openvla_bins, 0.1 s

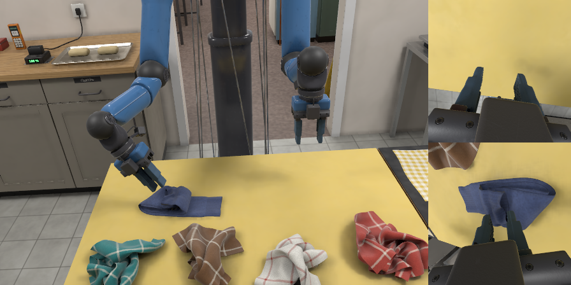R -160 116 1079, 60 72 35, -78 43 45, 24. L 268 -13 1088, 7 88 47, -100 5 5, 50. Base. Camera 1547, -7 -84 -54

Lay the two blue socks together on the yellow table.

137 125 125 131 119 138 73 128 128 128 128 128 128 135 128 128 128
